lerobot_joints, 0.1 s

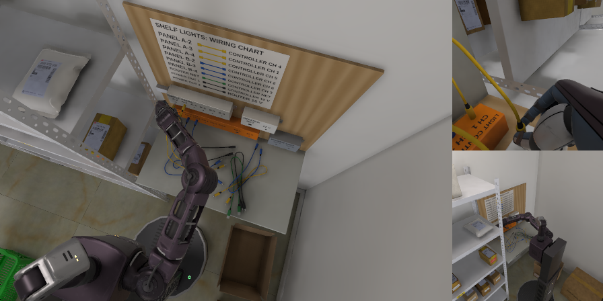R joints 106 11 -116 71 95 -31 -44, 654 58 1067, 68 -15 -72, 0 98 -21, 2, tips 12 28 105, 13 48 106, 6 37 55, -8 36 49, -18 34 45. Torso joints 694. Base. Camera 250 -314 1977, 31 10 -94, 31 -95 1
{"j1.pos": 106.5, "j2.pos": 11.2, "j3.pos": -115.6, "j4.pos": 71.5, "j5.pos": 95.1, "j6.pos": -31.3, "j7.pos": -43.9, "grip.pos": 2, "thumb_x.pos": 11.6, "thumb_y.pos": 28.0, "thumb_z.pos": 104.6, "index_x.pos": 13.5, "index_y.pos": 48.1, "index_z.pos": 106.1, "middle_x.pos": 5.6, "middle_y.pos": 37.0, "middle_z.pos": 55.4, "ring_x.pos": -8.2, "ring_y.pos": 35.6, "ring_z.pos": 49.2, "little_x.pos": -18.1, "little_y.pos": 34.4, "little_z.pos": 44.6, "t1.pos": 694.4, "forward.pos": 0.0, "left.pos": 0.0, "turn_left.pos": 0.0}

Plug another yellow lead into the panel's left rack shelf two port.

{"j1.pos": 106.7, "j2.pos": 11.1, "j3.pos": -115.8, "j4.pos": 71.6, "j5.pos": 94.8, "j6.pos": -31.4, "j7.pos": -43.2, "grip.pos": 0, "thumb_x.pos": 12.7, "thumb_y.pos": 35.2, "thumb_z.pos": 102.7, "index_x.pos": 14.5, "index_y.pos": 41.2, "index_z.pos": 104.0, "middle_x.pos": 5.6, "middle_y.pos": 37.0, "middle_z.pos": 57.0, "ring_x.pos": -8.7, "ring_y.pos": 34.5, "ring_z.pos": 50.2, "little_x.pos": -17.9, "little_y.pos": 34.3, "little_z.pos": 44.8, "t1.pos": 694.5, "forward.pos": 0.0, "left.pos": 0.0, "turn_left.pos": 0.0}
